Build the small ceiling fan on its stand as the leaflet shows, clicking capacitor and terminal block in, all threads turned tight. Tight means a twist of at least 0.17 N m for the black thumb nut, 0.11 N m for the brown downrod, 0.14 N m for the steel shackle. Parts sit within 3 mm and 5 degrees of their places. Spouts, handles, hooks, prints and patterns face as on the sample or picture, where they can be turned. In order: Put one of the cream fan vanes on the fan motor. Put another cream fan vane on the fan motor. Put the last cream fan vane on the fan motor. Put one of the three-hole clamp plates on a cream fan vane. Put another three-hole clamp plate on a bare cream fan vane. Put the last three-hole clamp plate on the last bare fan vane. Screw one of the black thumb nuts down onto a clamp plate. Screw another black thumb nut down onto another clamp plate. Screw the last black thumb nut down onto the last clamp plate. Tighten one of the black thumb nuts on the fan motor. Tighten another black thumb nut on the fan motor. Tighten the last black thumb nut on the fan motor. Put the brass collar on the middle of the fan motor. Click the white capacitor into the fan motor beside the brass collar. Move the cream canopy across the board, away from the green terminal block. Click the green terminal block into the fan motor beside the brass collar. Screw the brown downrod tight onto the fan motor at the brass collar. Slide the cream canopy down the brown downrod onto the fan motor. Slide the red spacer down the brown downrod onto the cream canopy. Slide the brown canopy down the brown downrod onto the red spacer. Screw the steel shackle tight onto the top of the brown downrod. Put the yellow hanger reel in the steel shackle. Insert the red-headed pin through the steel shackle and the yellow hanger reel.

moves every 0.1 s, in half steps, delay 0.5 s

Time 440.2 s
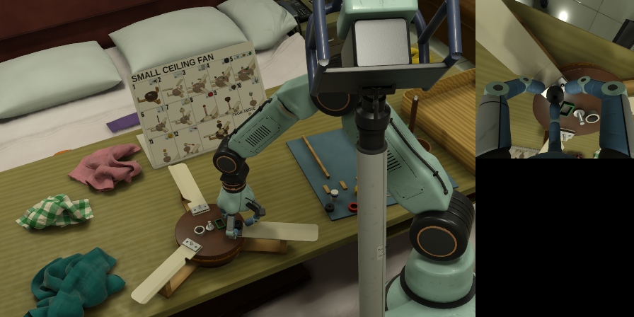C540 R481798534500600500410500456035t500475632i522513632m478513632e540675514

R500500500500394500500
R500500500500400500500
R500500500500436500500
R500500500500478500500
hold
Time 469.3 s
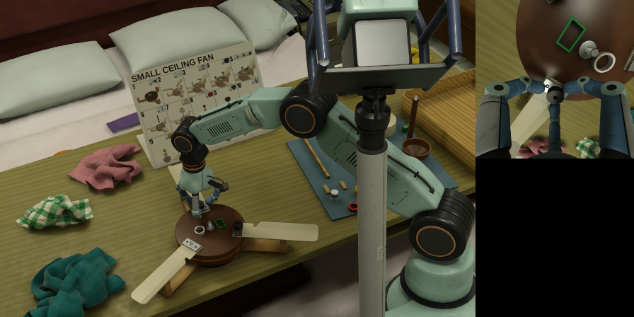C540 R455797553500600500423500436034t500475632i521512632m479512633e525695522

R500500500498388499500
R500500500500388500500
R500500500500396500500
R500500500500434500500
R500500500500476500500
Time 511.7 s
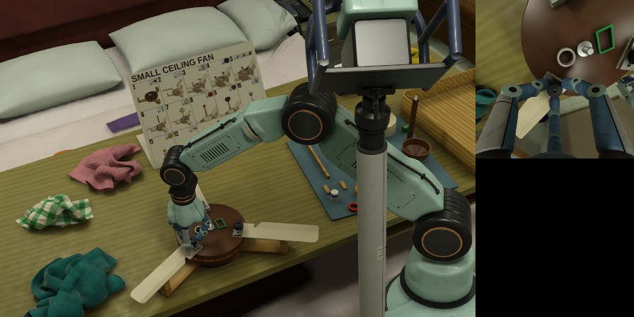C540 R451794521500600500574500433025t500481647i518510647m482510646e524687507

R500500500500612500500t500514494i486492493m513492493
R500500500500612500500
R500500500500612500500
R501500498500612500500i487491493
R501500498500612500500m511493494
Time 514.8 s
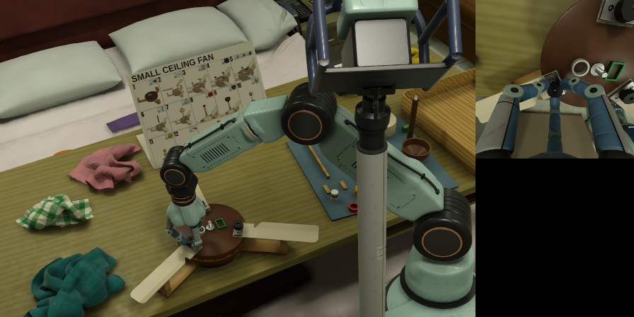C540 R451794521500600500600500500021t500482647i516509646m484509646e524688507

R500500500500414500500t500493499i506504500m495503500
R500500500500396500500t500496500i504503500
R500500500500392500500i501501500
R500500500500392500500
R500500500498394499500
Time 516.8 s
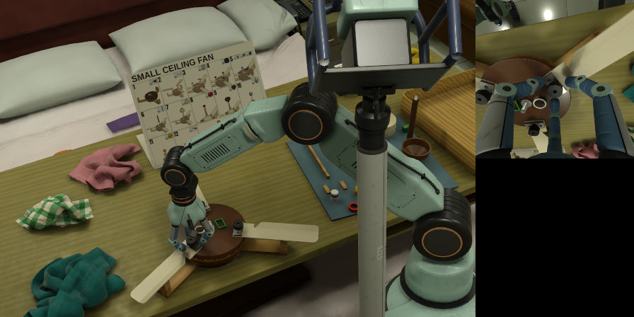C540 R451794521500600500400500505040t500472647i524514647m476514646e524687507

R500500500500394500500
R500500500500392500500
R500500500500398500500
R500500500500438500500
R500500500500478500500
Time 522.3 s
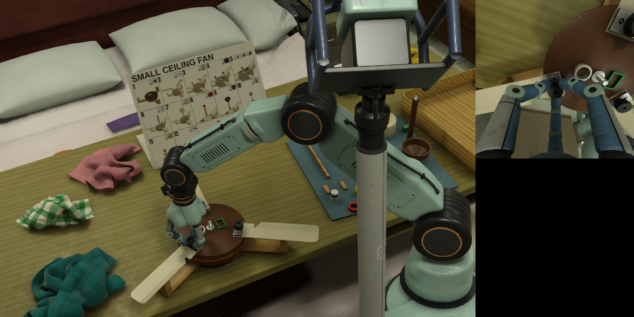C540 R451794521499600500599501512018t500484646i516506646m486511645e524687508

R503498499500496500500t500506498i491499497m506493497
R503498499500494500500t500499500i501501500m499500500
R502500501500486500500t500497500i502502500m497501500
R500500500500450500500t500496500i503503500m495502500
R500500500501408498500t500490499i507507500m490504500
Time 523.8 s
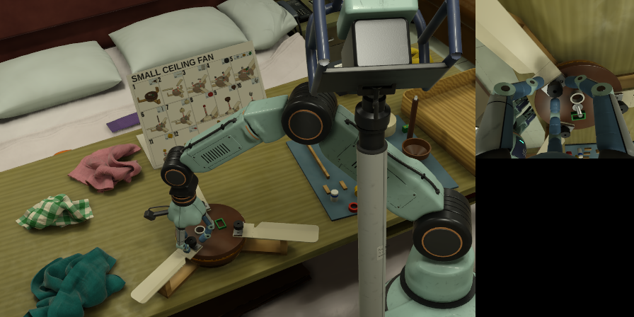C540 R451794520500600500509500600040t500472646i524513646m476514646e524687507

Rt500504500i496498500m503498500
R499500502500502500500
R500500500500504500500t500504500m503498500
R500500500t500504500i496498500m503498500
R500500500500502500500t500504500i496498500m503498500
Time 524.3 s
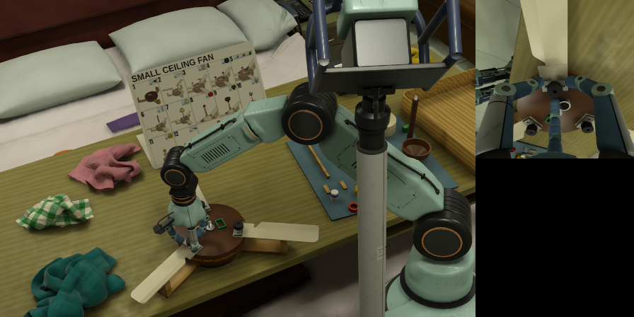C540 R451794520500600500468500595039t500472646i524513646m476514646e524687507

R500500500500504500500t500504500m503498500
Rt500504500i496498500m503498500
R500500500500502500500t500504500i496498500m503498500
R500500500500502500500t500499500i500501500m503498500
R500500500500510500500t500499500i501501500m501499500
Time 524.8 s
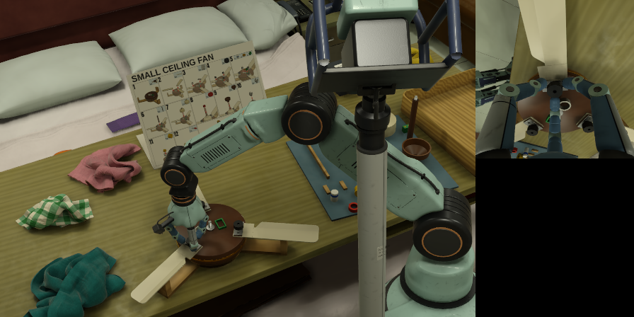C540 R451794521500600500471500596028t500479646i519511646m480512646e524687507

R500500500500548500500t500509496i489494494m509494495
R500500500500588500500t500516493i480489489m517490490
R500500500500606500500i481490490
R500500500502602501500t500515493i479491489m516486490
R497500501502566501500t500517491i475493486m514481488
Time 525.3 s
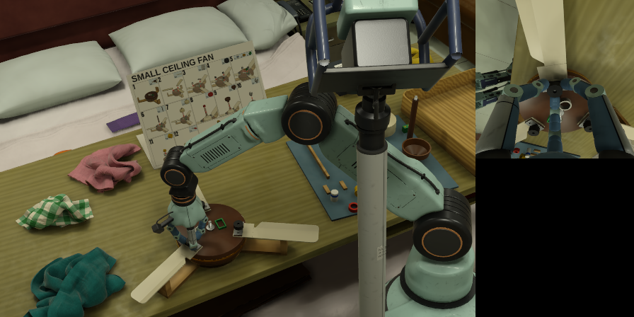C540 R451794521500600500475500597024t500480647i518510647m483510647e524687507

Rt500520489i469495483m513478487
Rt500522488i466495481m515475485
Ri468497482m515474484
R503498499500508500500i469498483m515472484
R503498499500544500500i468499483
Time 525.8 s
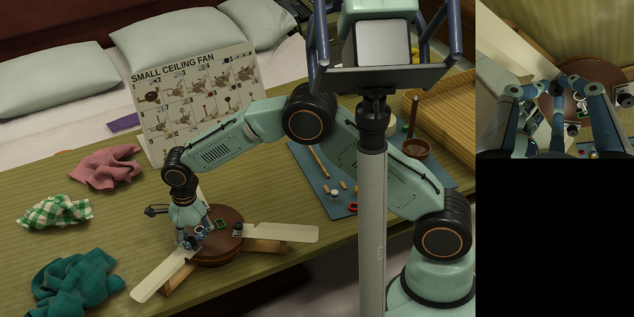C540 R451794520500600500551500586021t500483646i520503646m491515645e524687507

R503498499500574500500
R503498499500556500500t501521488i468501483m515471483
R503498499500524500500t501520488i468504484m514469483
Rt501520488i468507484m512467483
Rt501520488i467508484m511466482
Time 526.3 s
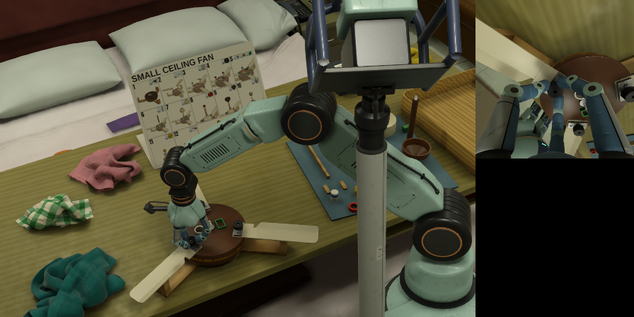C540 R451794521500600500563500577019t500484646i517501645m489514645e524688507

Rt501516492i474505489m510473488
R503498499500498500500t500505498i492500497m505492497
R503498499500496500500t500499500i501500500m500501500
R502498501500496500500t500497500i502502500m497501500
R502498501500488500500t500495500i503503500m495502500
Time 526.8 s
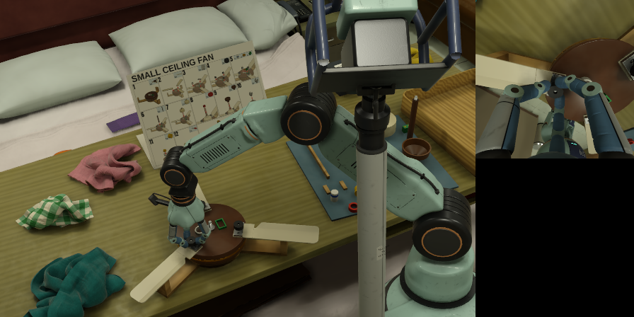C540 R451794521500600500580500560018t500484645i516500644m490516645e524688507

R502498501500452500500t500491500i507509501m489502501
R502500501500416500500t500491500i507513501m489498501
R502500501500398500500t500495500i504512501m491497501
R500500500500394500500t500498501i500507501m495496501
R500500500500392500500
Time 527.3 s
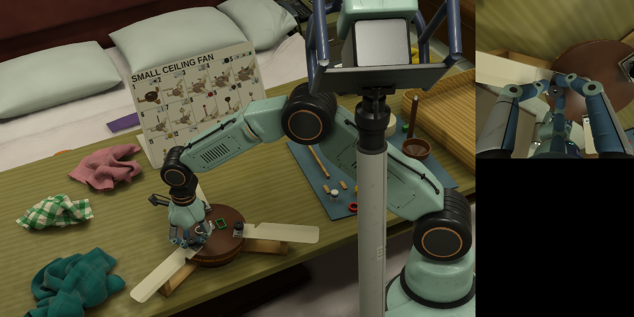C540 R451794521500600500576500565025t500480646i520500645m489517645e524687507

R500500500500402500500
R500500500500438500500m499499500
R500500500500478500500
hold
hold
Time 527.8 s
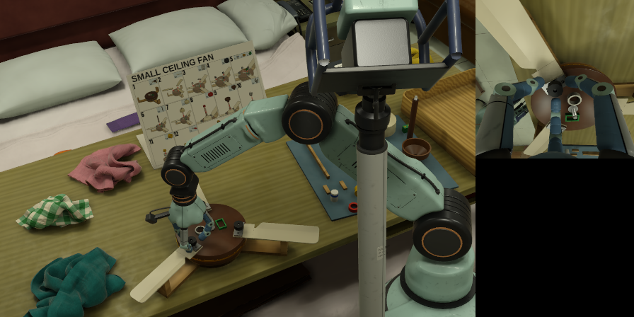C540 R452794521500600500497500600040t500472647i525514647m477515646e524687507

Rt500506500i495498500m504498500
R500500500498502499500
Rt500506500i495498500m504498500
R499500502500502500500t500506500i495497500m504498500
R500500500502504501500t500506500i496497500m504498500
Rt500506500i496497500m504498500
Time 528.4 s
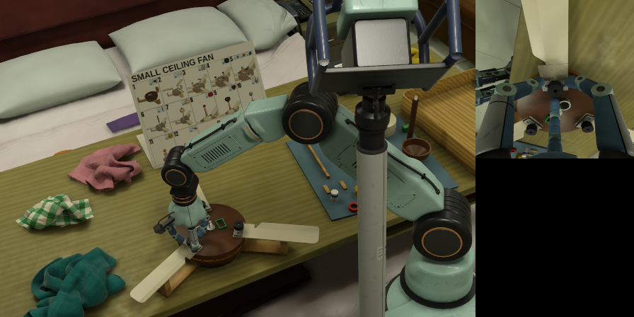C540 R452794521500600500469500595038t500473647i523513647m477513646e524687507

R500500500500502500500t500500499i500499499m504498500
R499500502500504500500m504497500
Rt500504499i497498499m501499500
R500500500500510500500t500516494i484491493m512493493
R500500500500548500500t500524489i475486486m521488486
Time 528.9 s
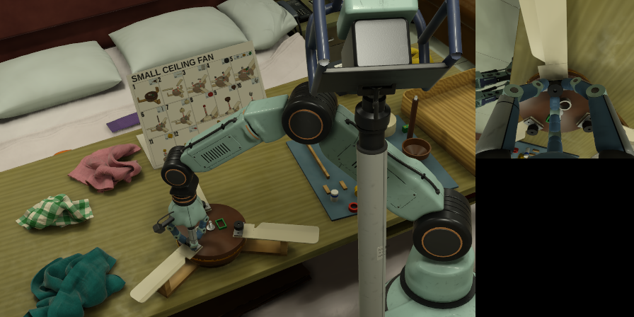C540 R452794521500600500472500596024t500481648i518511647m483510646e524687507

R500500500500588500500t500523488i474486484m522487485
R499500502500606500500t500523488i472487483m522484484
R499500502500600500500t500524486i467489479m522480482
R499500502500564500500t500527484i462490476m521475480
R499498502500524500500t500528483i459492474m518472480
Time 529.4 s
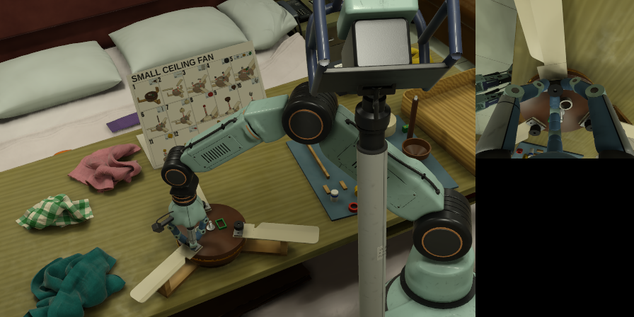C540 R452794521500600500488500599020t500483647i518508647m486510646e524687507

Rt501527483i458494474m515470480
Rt501527483i457495474m515469480
Rt501527483i457496474m514467480
Rt501527483i456497474m514466479
R500498500t502527483m513465479
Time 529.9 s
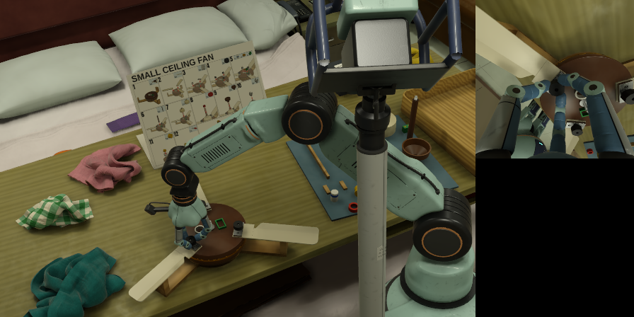C540 R452794521500600499552501585020t500484647i522502646m495516644e524687508

Rt502527483i456498473
Rt502525485i458495474m515468479
Rt501512494i479498491m510485491
Rt500499500i501500500m500501500
Rt500497500i502501500m498501500
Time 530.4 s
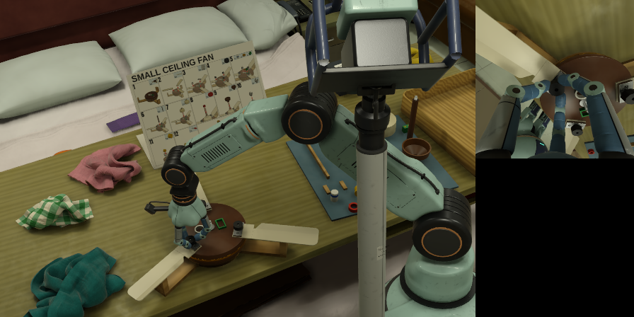C540 R451794521500600499552501586020t500484646i521503646m494515644e524687508

Rt500496500i503503500m495502500
Rt500489500i506508500m487503501
Rt500489500i504511500m483500502
Rt500493500i500508500m487498502
Ri497505500m493497501
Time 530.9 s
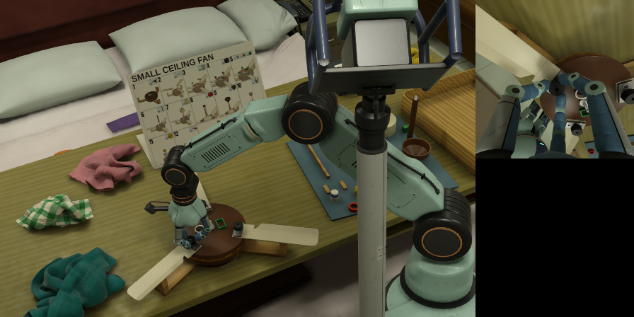C540 R452794521500600500552500585024t500482647i524502647m494517644e524687508

Rm497497501
Rt500501500
Ri499500500
Ri499500500
hold
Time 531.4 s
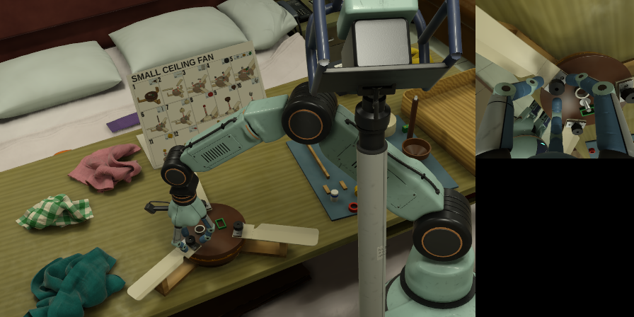C540 R452794521500600500553500585042t500471647i527513647m478516646e524687508

hold
R499500502500452500500t500502499i498499499m502499499
R498500506500404500500t500506498i493496497m507496497
R496500505499386502500t500503499i497498499m504498499
R497500503499394502500t500506498i493496497m508495497
R497500501500432500500t500498501i502501502m497501502
Ri503502502
Rm495503502
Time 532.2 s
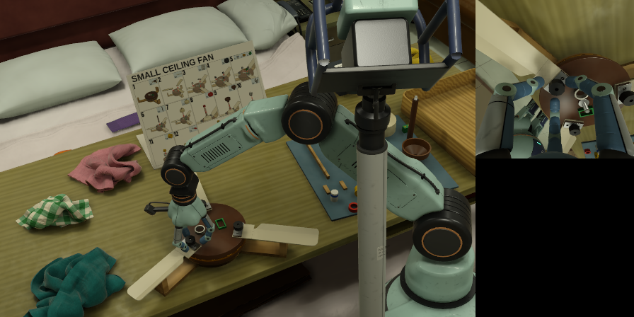C540 R451794521500600500530500595038t500473646i524513646m477514646e524688508

hold
Rt500504500i496498500m504498500
hold
R500500500500502500500t500504500
R500500500500504500500t500504500i496498500m505497500
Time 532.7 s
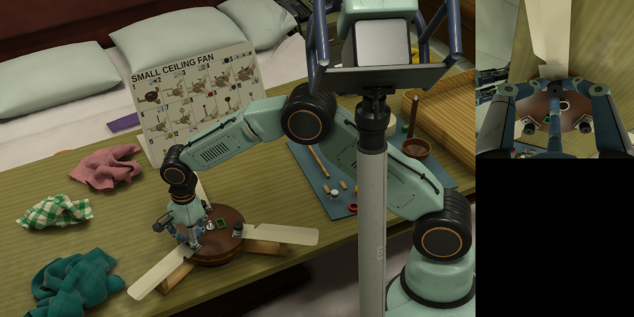C540 R451794522500600500469500595033t500475646i521512646m479512646e524688508

R500500500500504500500t500504500i496498500
R500500500500504500500t500504500i496498500m504497500
Rt500501500i499499499m502499499
R500500500500504500500t500510496i487492493m513493493
R500500500500510500500t500519490i476486484m524486484
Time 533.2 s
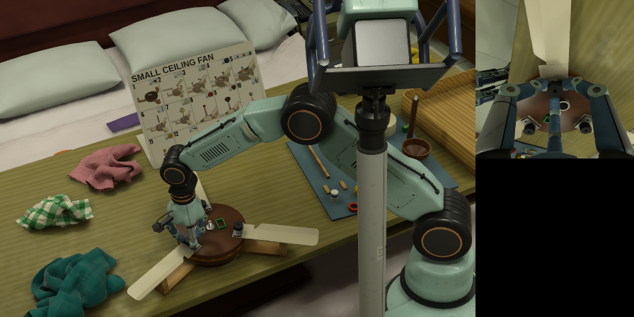C540 R451794522500600500470500595027t500479646i518511646m482510647e524688508

R500500500500540500500t500525485i469483477m530482477
R500500500500574500500i470484478
R500500500500590500500t500523487
R500500500500588500500t500522487i467490479m525479479
R499500502500556500500i465493479m522476480
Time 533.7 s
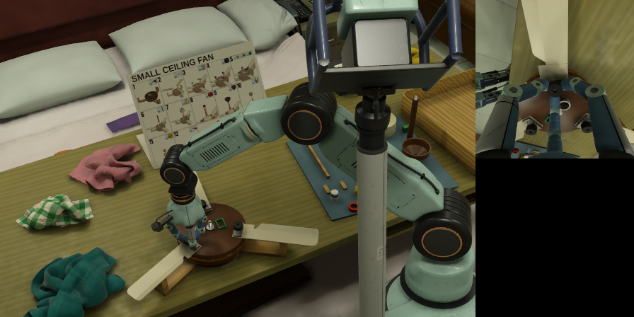C540 R451794522500600500474500597021t500481647i516509646m485509646e524688508

Ri463497479m518473481
R499498502i462500479m516471481
hold
Rt501521488i460501478m516469480
Rt501513494i473500489m512480489
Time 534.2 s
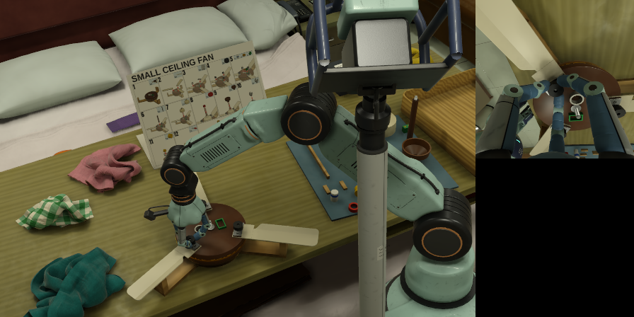C540 R451795521500600499539501592019t500484645i521500645m493515644e524688508

Rt500502499i495500499m502496499
Rt500498500i501501500m499501500
Rt500496500i503502500m497502500
R498500499500502500500t500494500i503505500m491503500
Rt500492501i502509501m487500501
Rt500495501i500510501m488498502
Ri498508501m492497502
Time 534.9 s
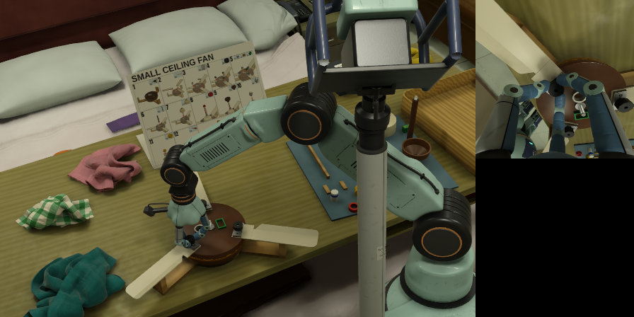C540 R451794522500600499541501591022t500483645i522500646m493515645e524688508

Rm496497501
hold
hold
R502482501t500499500i500501500m499500500
R502466505500498500500
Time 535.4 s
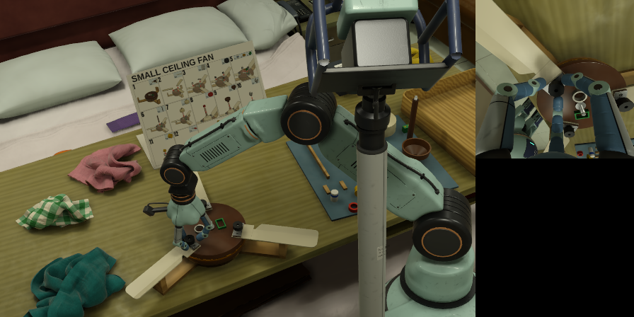C540 R451794521500600499542501591035t500474646i524509646m480516646e524688508

R505462530500486500500m499500500
R508468559500472500500
R514480588500464500500
R517490602500462500500
R518498600500460500500
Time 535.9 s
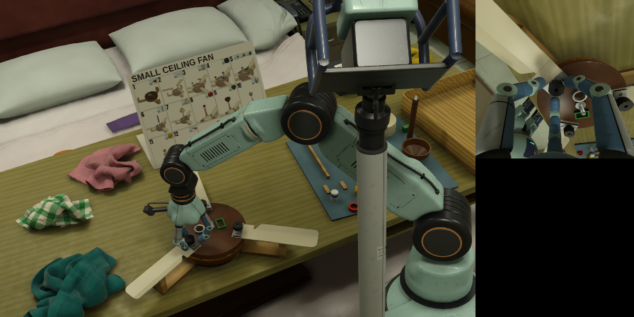C540 R451792522500600499542501591036t500474646i523513647m478513647e525686508

R516504588502460501500
R511520563502466501500
R508536540500474500500
R503538519501486498500
R500528506
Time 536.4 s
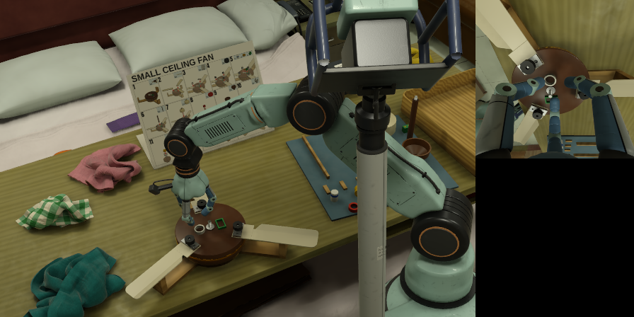C540 R454786542499600499514501599037t500473646i523513647m477513647e528688517

R500516500
hold
hold
hold
R498500499500502500500t500504500i495497500m505497500
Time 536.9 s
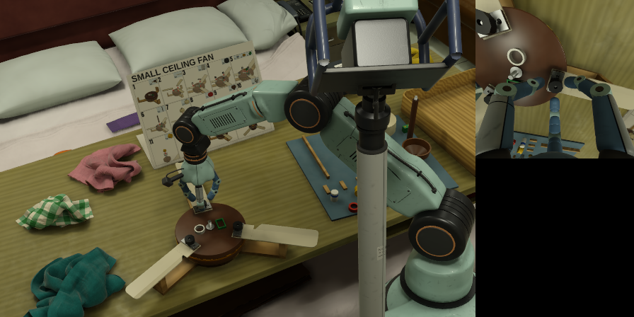C540 R456793554500600499491501600037t500473646i523513647m477513647e526693522

hold
R500500500500504500500t500504500i495497500
Rt500504501i495497500m505497500
R500500500500504500500t500504501i495497500m505497500
R500500500500504500500t500505500i495497500m505497500
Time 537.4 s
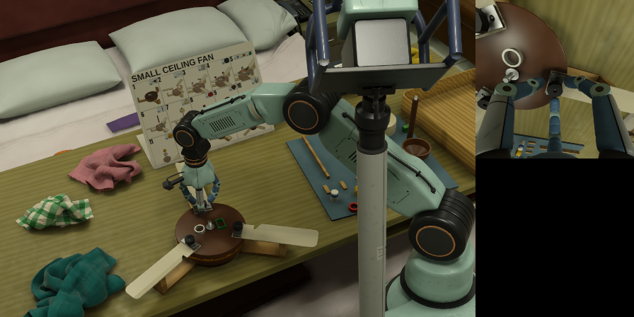C540 R456794554500600500492500600036t500474646i522513647m478513647e526693522

R501500498500504500500t500506499i499500499m500500499
R501502498500510500500t500502499i496498498m504498498
R500502500500540500500t500511495i484491491m515491491
R500502500500574500500t500519490i473485483m527484483
R500502500502590501500t500525485i466482475m532479476
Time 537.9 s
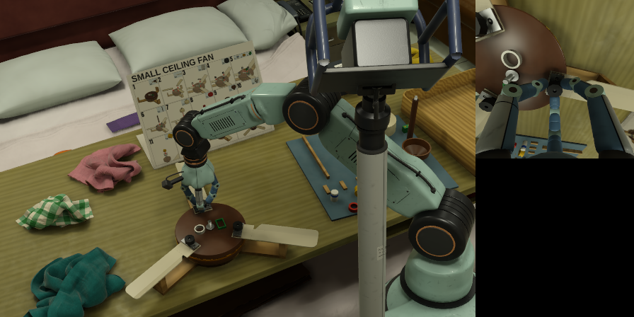C540 R456794554500600500495500600023t500480647i517509648m483510648e526693522

R498500499502586501500i465485475m529479477
R497500501500556500500i463489475m525477479
R497500501500522500500i462492476m523474479
Rt500521489i465496480m519473482
Rt500522488i464496479m520472480
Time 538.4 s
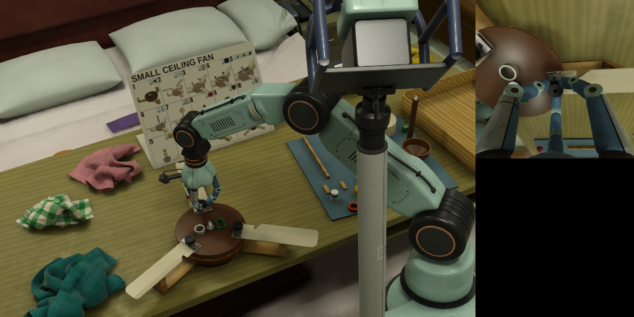C540 R456794554500600500540500592019t500483646i519504647m489512646e526693522

R500500500500506500500t501523487i462496477m522470478
R500500500500538500500i462497477m522469478
R500500500500568500500t501523487i462498477m521469478
R500498500500552500500t501523486i462499477m520467477
R502498501500520500500t501523487i462501478m520466477
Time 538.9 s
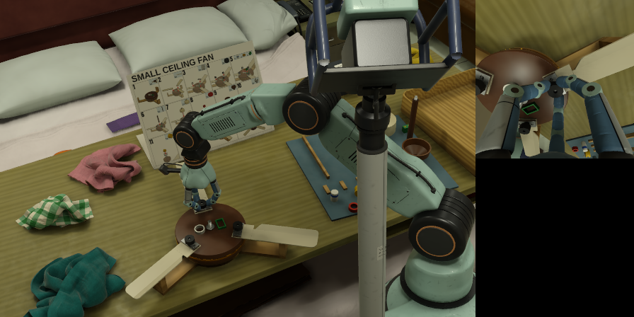C540 R456794554500600500562500579018t500484646i517501646m490514646e526693522

Rt501523487m519465477
Rt501523486i461503477m519465476
Rt501518490i468501483m517472482
Rt500506497i490498496m507492496
Rt500499500i501500500m499500500
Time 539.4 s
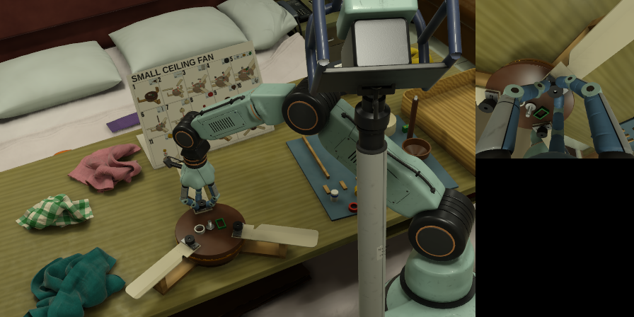C540 R456794554500600500584500554018t500484646i517500645m490515646e526693522

Rt500497500i502502500m497501500
R500500500t500496500i503504500m495502500
Rt500492500i507508500m490502500
Rt500492500i506512500m489499500
Rt500496501i502510501m492497501
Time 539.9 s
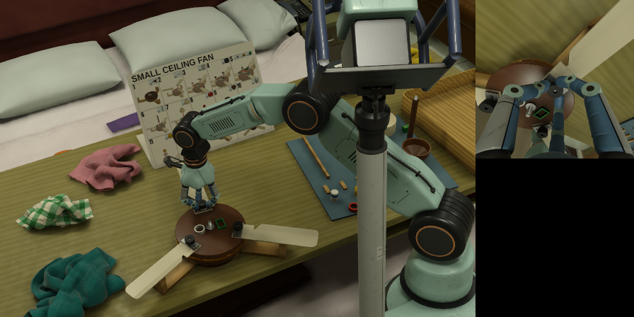C540 R456794554500600500584500554021t500482646i519499646m491516646e526693522

Ri499506501
Rm499498501
hold
Rm500499500
hold
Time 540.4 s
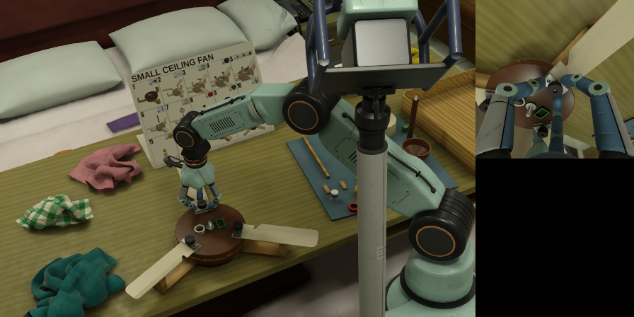C540 R456794554500600500584500554037t500473646i525511646m479516646e526693522

R500500500500494500500i499500500m500499500
R500498500500452500500
R500498500499408502500
R500498500497388501500
R500500500498384499500
R500500500500382500500
R500500500500390500500
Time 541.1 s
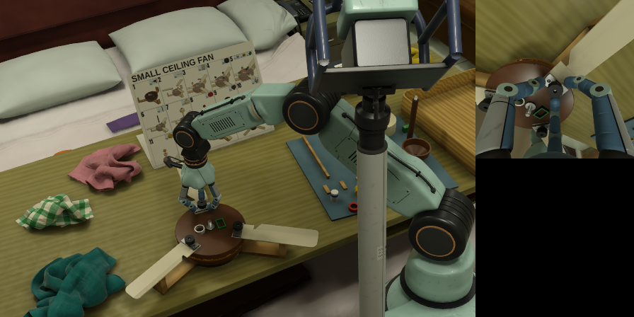C540 R456794554500600500576500565036t500474647i523513647m478513647e526693522

R500500500500432500500
R500500500500476500500
hold
hold
R500500500500502500500t500506500i495498500m505497500
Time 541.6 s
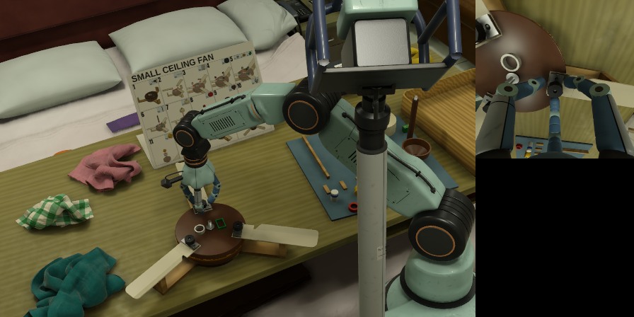C540 R456794554500600500481500598036t500474647i522513647m478513647e526693523

R500500500500504500500
R500500500500504500500t500506500i495497500m505497500
R500500500500504500500t500506500i495497500m505497500
R500500500500506500500t500506500i495497500m505497500
R500500500500512500500t500502499i499499499m502499499
R500500500500542500500t500511494i487492492m513492492
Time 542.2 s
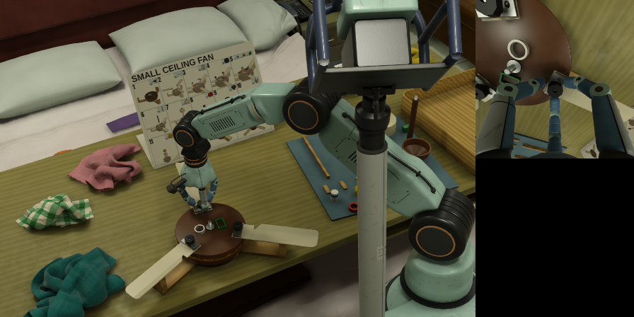C540 R456794554500600500471500596031t500477647i520512647m480512647e526693522

R500502500500574500500t500520488i475486483m525485483
R500502500500590500500t500526484i467483475m531480475
R500500500500592500500t500522487i469488480m526480480
R497498501502592501500t500524486i464491477m524476478
R497498503502588501500i462495477m520473479
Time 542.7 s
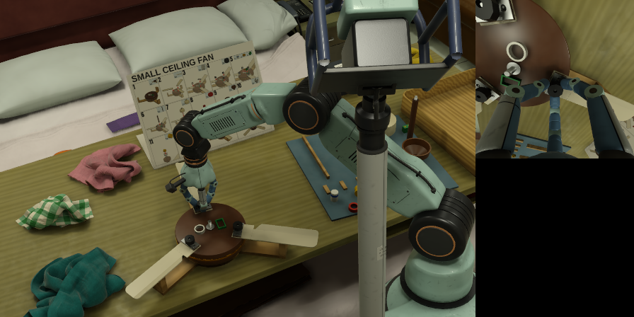C540 R456794554500600500481500598022t500481647i517509647m484510647e526693522

R497498503500558500500i461499477m518469479
Ri460500478m517467479
Rt501523486i460502477m516465478
hold
R499498502502508501500t501523486i459504477m515464478
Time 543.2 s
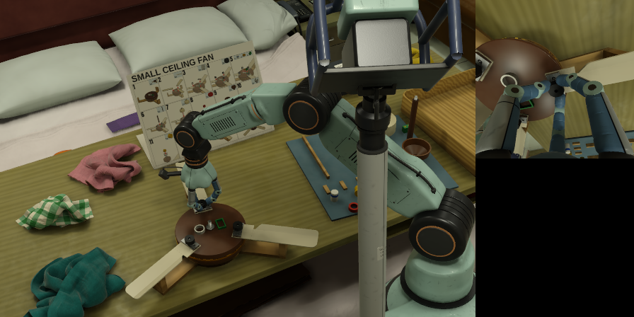C540 R456794554500600500559500581019t500485645i520499645m494516644e526693522

R499498502502540501500t502523486i458505477m514462477
R499498502500568500500t502523486i458506477m514461477
R499498502500552500500t502523486i457507477m514461477
R502498501500522500500t502523486m514461477
R500498500t502523486
